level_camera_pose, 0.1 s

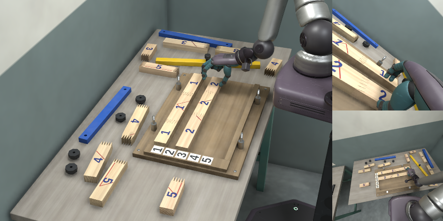R 157 1086 1696, -31 94 11, -89 -33 32, 53, tips 15 13 124, 24 81 126, 6 81 126, -10 40 66, -21 39 60. Base. Camera 1148, -1 59 81, 100 2 0
R539771674469594511411467532053t500500500i500500500m500500500r500500500l500500500 B500500500

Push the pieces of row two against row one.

R536775675468594512411466532052
